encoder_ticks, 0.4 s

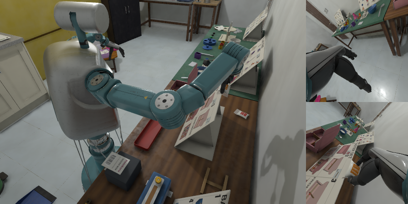R joints 119 70 -90 80 104 -75 -17, 537 -438 318, 0 0 -100, 89 45 0, 26, tips 15 16 124, 15 69 125, 7 44 71. L joints -36 57 54 133 66 -73 15, 348 448 138, 0 0 -100, -100 0 0, 96, tips 15 12 123, 21 -106 124, 4 -106 125. Torso joints 288. Base. Camera -34 -829 772, 37 67 -65, 87 -50 -2
3404,2848,1023,2953,3233,1192,1860,26,15,16,124,15,69,125,7,44,71,1633,2691,2667,3564,2801,1217,2217,96,15,12,123,21,-106,124,4,-106,125,288,0,0,2048

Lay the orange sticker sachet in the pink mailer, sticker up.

3415,2866,995,3248,3122,1264,2175,22,16,18,125,15,67,124,7,44,71,1633,2692,2665,3563,2800,1219,2217,96,15,12,123,21,-106,124,4,-106,125,289,0,0,2048
